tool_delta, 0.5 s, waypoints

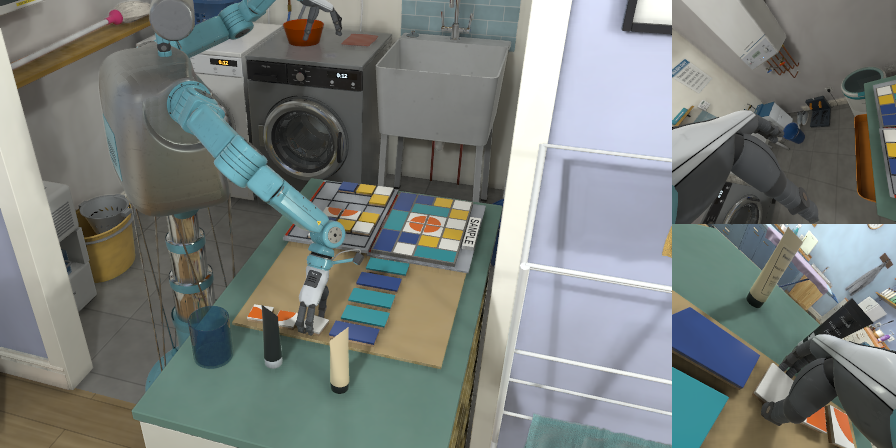R -63 1058 1265, 0 100 0, -45 0 -89, 50, tips 15 14 124, 21 79 126, 4 79 126. L -49 587 2111, 0 100 0, -89 0 -45, 96, tips 15 12 123, 21 -106 124, 4 -106 125. Base. Camera 1084, -1 52 85, 100 1 0

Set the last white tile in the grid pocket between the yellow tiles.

R499491477499500495484t501517498i499489499m501493498 L500500500
